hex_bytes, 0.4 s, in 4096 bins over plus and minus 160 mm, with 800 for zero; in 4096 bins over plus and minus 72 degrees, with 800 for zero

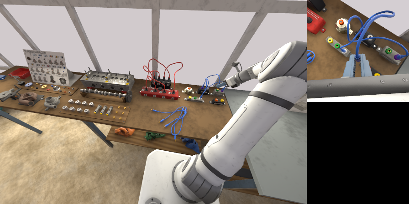R 475 487 564, -28 84 46, 85 1 52, 11. Base. Head 10 50. Camera 672, 0 77 64, 100 0 0

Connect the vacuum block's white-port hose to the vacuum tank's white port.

A52A5AAEC8388B17B6FF4800800800800800
